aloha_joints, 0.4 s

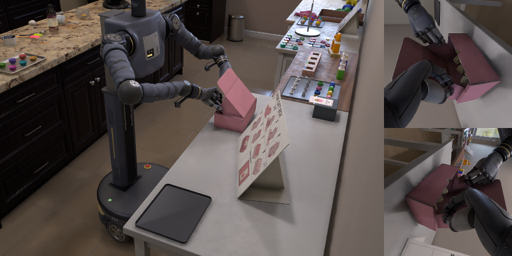R joints 76 42 -103 120 7 -30 4, 515 -11 110, 82 14 -55, -17 99 0, 0, tips 15 41 123, 23 54 124, 6 53 123, -10 43 56, -22 42 51. L joints 14 49 -23 131 44 -54 -49, 501 179 134, 75 11 -66, -15 99 -1, 0, tips 15 -41 123, 23 -53 124, 6 -53 124, -10 -43 56, -22 -42 51. Torso joints 740. Base. Camera 1166 -1485 964, -41 75 -52, 87 49 3
[0.249, 0.855, -0.408, 2.286, 0.760, -0.946, -0.848, 0.00, 0.015, -0.041, 0.123, 0.023, -0.053, 0.124, 0.006, -0.053, 0.124, -0.010, -0.043, 0.056, -0.022, -0.042, 0.051, 1.322, 0.738, -1.803, 2.090, 0.124, -0.523, 0.070, 0.00, 0.015, 0.041, 0.123, 0.023, 0.054, 0.124, 0.006, 0.053, 0.123, -0.010, 0.043, 0.056, -0.022, 0.042, 0.051, 0.740, 0.000, 0.000, 0.000]

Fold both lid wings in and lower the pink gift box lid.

[-0.025, 0.851, -0.389, 2.284, 0.499, -0.606, -0.962, 0.00, 0.016, -0.065, 0.112, 0.021, -0.042, 0.118, 0.005, -0.045, 0.120, -0.010, -0.043, 0.057, -0.022, -0.042, 0.051, 1.167, 0.760, -1.733, 2.076, -0.081, -0.511, 0.069, 0.00, 0.018, 0.065, 0.112, 0.020, 0.039, 0.117, 0.005, 0.045, 0.120, -0.010, 0.043, 0.055, -0.022, 0.042, 0.052, 0.740, 0.000, 0.000, 0.000]
